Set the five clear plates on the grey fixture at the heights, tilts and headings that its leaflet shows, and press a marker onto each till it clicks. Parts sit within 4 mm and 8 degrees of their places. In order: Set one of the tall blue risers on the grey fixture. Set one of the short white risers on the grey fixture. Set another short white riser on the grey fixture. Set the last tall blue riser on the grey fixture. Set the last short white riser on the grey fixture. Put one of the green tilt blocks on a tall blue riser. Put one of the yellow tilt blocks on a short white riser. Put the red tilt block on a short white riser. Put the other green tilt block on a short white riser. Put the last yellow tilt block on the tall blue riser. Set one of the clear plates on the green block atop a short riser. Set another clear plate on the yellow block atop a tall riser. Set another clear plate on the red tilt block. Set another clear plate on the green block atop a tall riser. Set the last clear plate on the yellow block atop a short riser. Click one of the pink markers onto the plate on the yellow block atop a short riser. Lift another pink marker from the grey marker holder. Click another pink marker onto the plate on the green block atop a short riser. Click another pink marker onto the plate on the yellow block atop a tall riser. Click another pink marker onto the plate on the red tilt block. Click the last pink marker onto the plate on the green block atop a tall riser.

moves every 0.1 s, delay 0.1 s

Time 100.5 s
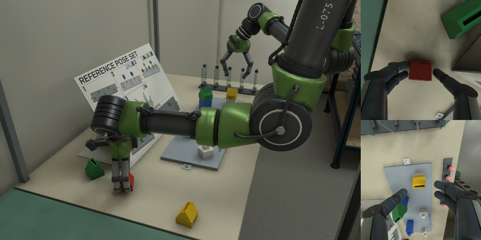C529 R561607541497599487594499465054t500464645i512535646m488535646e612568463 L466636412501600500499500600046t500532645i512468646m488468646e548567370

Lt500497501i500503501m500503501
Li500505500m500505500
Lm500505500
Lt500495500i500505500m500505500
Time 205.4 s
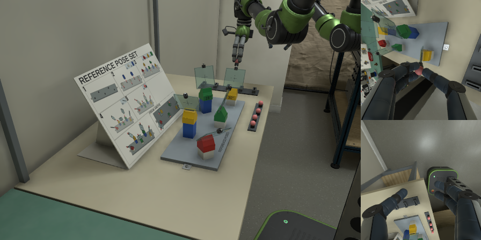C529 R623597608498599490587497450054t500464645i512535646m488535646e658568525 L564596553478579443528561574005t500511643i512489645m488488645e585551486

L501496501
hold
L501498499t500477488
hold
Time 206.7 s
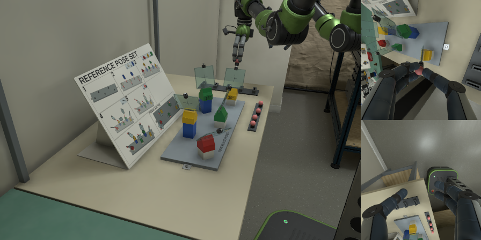C529 R623596608498599490587497450054t500464645i512535646m488535646e658568525 L564596552478580444528560575005t500511643i512489645m488489645e585552486

hold
L500501497
hold
hold
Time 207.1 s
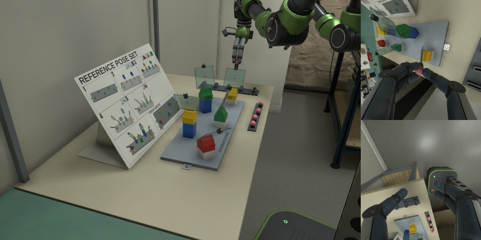C529 R623596608498599490587497450054t500464645i512535646m488535646e658568525 L564597552478580444528560575005t500511643i512489645m488489645e585552485

hold
L500502497
L499505496
L499508494
L498509493t500478488i500521489m500524487
hold
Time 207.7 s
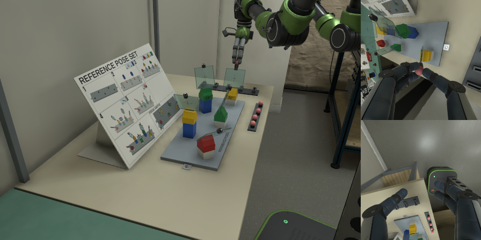C529 R623596608498599490587497450054t500464645i512535646m488535646e658568525 L564598552478580444528560575005t500511643i512489645m488488645e585552485

hold
L499503495
L500499497
L501496500
L502494501
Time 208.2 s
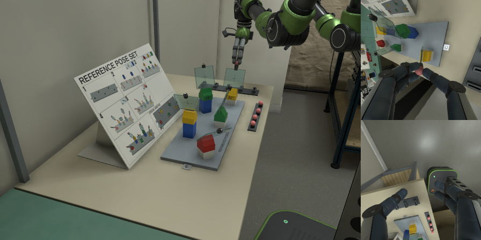C529 R623597608498599490587497450054t500464645i512535646m488535646e658568525 L564598552478580444528560575005t500511643i512490644m488489645e585552485

L502494502
hold
L501497500
hold
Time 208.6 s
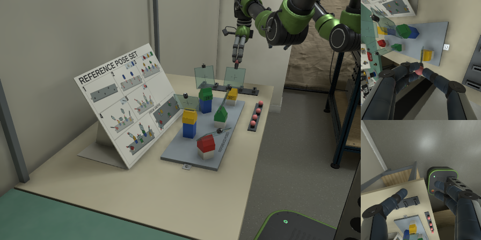C529 R623596608498599490587497450054t500464645i512535646m488535646e658568525 L564597552478580444528560575005t500511643i512490645m488489645e585552486

hold
hold
L499503496
L499506495t500483492i500516493m500518491
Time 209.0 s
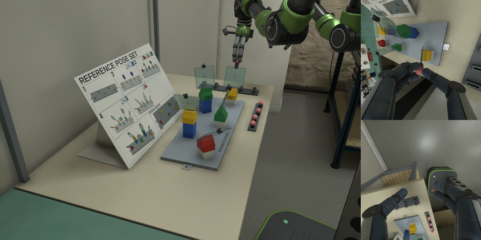C529 R623596608498599490587497450054t500464645i512535646m488535646e658568525 L564596552478580444528560575005t500511643i512490645m488489645e585552486

L499506495t500494498i500506498m500506498
Lt500501500i500499500m500499500
L500501497t500502500i500498500m500498500
Lt500503500i500497500m500497500
Lt500504500i500497500m500497500
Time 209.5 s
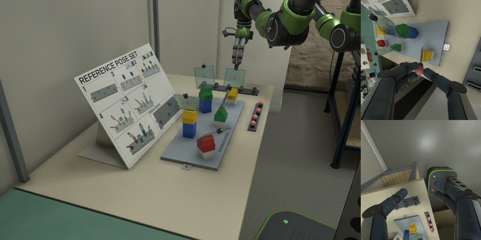C529 R623597608498599490587497450054t500464645i512535646m488535646e658568525 L564598552478580444528560575009t500513643i512487645m488486645e585552485

Li500497500m500497500
Li500497500m500497500
Lt500500499m500499500
Lt500499500i500499500
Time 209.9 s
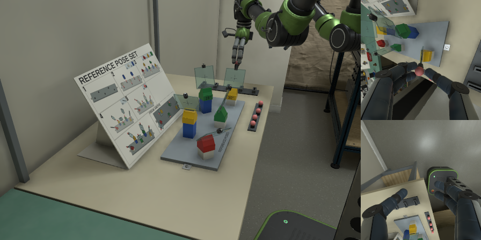C529 R623596608498599490587497450054t500464645i512535646m488535646e658568525 L563598551478580444528560575016t500517643i512484645m488483645e585552485

L501498500t500503500i500496500m500497500
L504490504501501499500t500505502i500495501m500496501
L510482507502504498500t500506502i500495501m500495501
L524479506505513496500t500505502i500496501
L538483501508522493500
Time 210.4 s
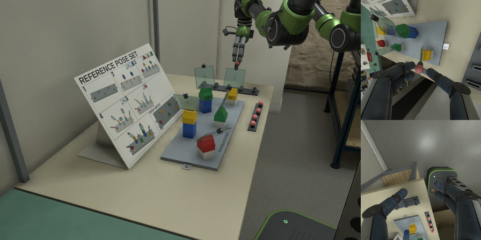C529 R623596608498599490587497450054t500464645i512535646m488535646e658568525 L565596553478580445530559575024t500521644i512480646m488480646e586552485

L549495490511528490500i500498501
L552509481513531488500m500499500
L548525473513531486500
L540537468514530484500
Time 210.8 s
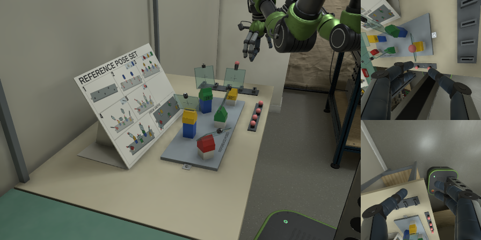C529 R623597608498599490587497450054t500464645i512535646m488535646e658568525 L579593552473588462556547568029t500523645i512477647m488478646e591557477

L527547464513527482500
L514553463513524482500
L502554465513521482500
L497552469513518483500
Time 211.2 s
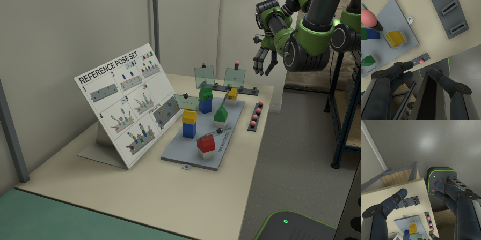C529 R623596608498599490587497450054t500464645i512535646m488535646e658568525 L590610540484598486585521548029t500523645i512477647m488477646e592566452

L495543476511514486500
L496532483508510489500
L497518491505506494500
hold
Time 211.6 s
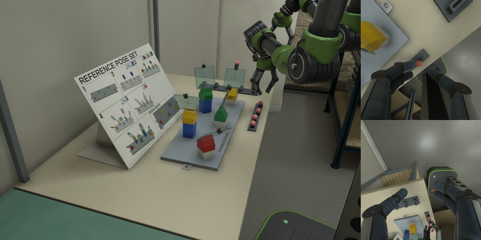C529 R623596608498599490587497450054t500464645i512535646m488535646e658568525 L588623533497600498593503536029t500523645i512477647m488477646e592567443

L500503498
hold
hold
hold
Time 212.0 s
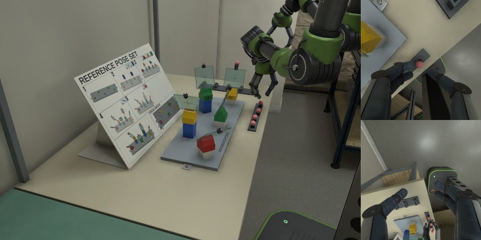C529 R623597608498599490587497450054t500464645i512535646m488535646e658568525 L588626532500600500594500534029t500523645i512477647m488477646e592568442

L500507498
L500515498500501500500t500497500i500504500m500503500
L500520498t500495499i500505499
L500520499t500497500i500503500
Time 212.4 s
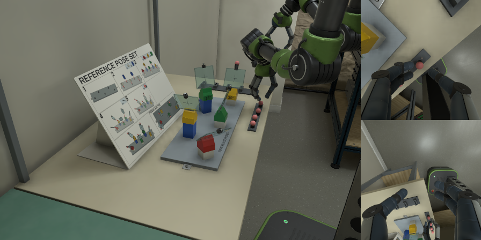C529 R623596608498599490587497450054t500464645i512535646m488535646e658568525 L588629532500600500594500533027t500522645i512478647m488478646e592568442

L500514499t500494498i500505498m500504499
Lt500488496i500510497m500510497
Lt500501501i500500501m500500501
Lt500501502i500500501m500501501
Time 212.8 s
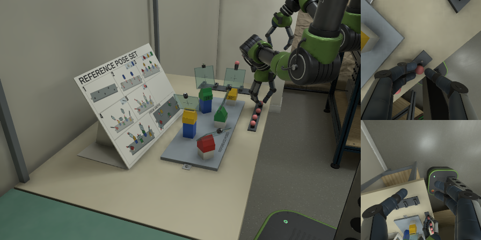C529 R623596608498599490587497450054t500464645i512535646m488535646e658568525 L588633532500600500594500533011t500513643i512486645m488485645e592568443

Lt500506503i500496502m500501502
Lm500504501
Lm500505500
Lt500499500i500501500m500501500
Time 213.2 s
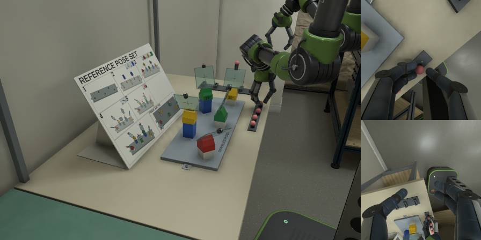C529 R623596608498599490587497450054t500464645i512535646m488535646e658568525 L588633532500600500594500533017t500519646i512482647m488486647e592568443

Lt500486495i500510497m500509496
Lt500496500i500504500m500503500
Lt500496500i500504500
Lt500492497i500508497m500506498
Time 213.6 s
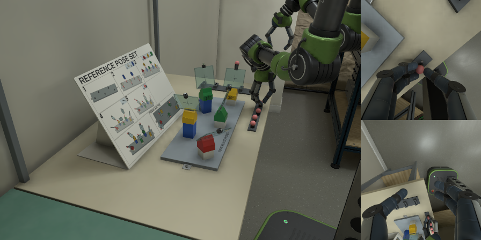C529 R623596608498599490587497450054t500464645i512535646m488535646e658568525 L588633532500600500594500533010t500514645i512485646m488490646e592568443

Lt500480489i500516493m500515493
Lt500475485i500520490m500518490
Lt500479488i500518491m500515492
Lt500480490i500521491m500513494
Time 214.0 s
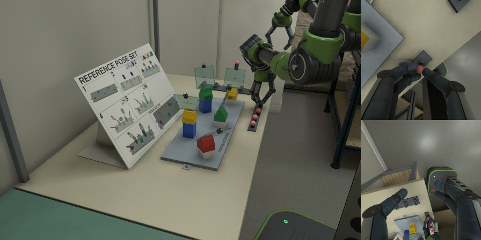C529 R623596608498599490587497450054t500464645i512535646m488535646e658568525 L588633532500600500594500533003t500510643i512486646m488495644e592568443

Lt500479489i500524489m500513495
Lt500478488i500525488m500513494
hold
Lt500479489m500510496
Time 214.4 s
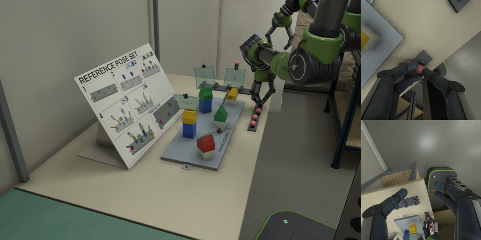C529 R623596608498599490587497450054t500464645i512535646m488535646e658568525 L588633532500600500594500533000t500510643i512485646m488499642e592568443

L500495499500499500500t500481490m500501501
L500485499499498501500t500486494i500522490m500496503
L497471498498494503500t500488495i500520491m500494503
L493457496497488506500t500489495i500518492m500493503
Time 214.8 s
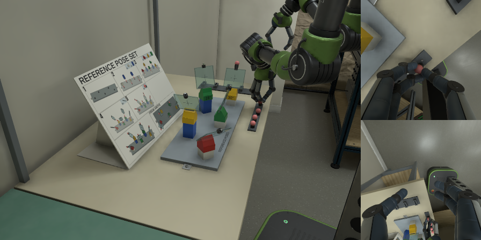C529 R623597608498599490587497450054t500464645i512535646m488535646e658568525 L588630532499600500594501534000t500509643i512485647m488502642e592568442

L484447494496481507500t500490495m500492503
L474442494494476507500t500491496i500519492m500492504
L464441495493473506500t500490495i500522490m500493503
L455443498493472504500t500488494i500523489m500495503
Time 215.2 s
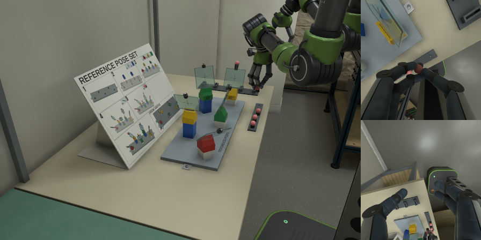C529 R623596608498599490587497450054t500464645i512535646m488535646e658568525 L582613531492599494584510553000t500509643i512484647m488501642e592568441

L449446500493471503500t500487494i500524489
L444449502493471502500
L442453503492471501500i500524488
L439456503492471501500t500488494i500523489m500494503
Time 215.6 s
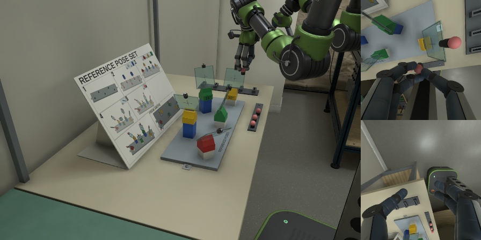C529 R623597608498599490587497450054t500464645i512535646m488535646e658568525 L564595531493598483562517577000t500509643i512484647m488501642e588566450

L437460502492470501500i500521490
L435465499492469501500t500489495m500493504
L436474497492469501500i500522489
L438485493492468501500i500524489m500492504
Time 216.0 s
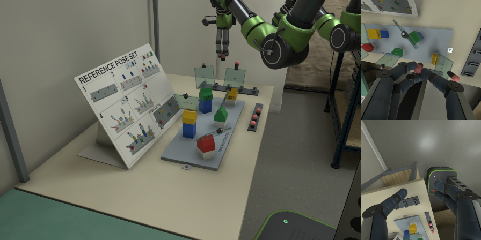C529 R623597608498599490587497450054t500464645i512535646m488535646e658568525 L543582532501596473531526592000t500508643i512484647m488500642e578562462

L448496491492471501500
L462504490493476501500i500521490
L478507492495484500500
L490505495m500491505
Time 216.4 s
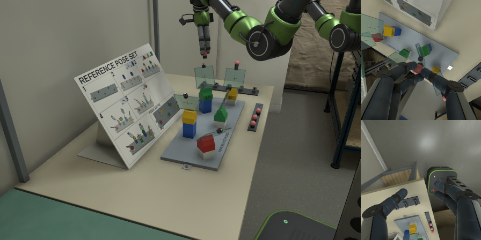C529 R623596608498599490587497450054t500464645i512535646m488535646e658568525 L527581530511593466501534594000t500508643i512484647m488501642e568557468

Lt500490495i500523489
L500500499500499501500m500490505
Li500521490
hold
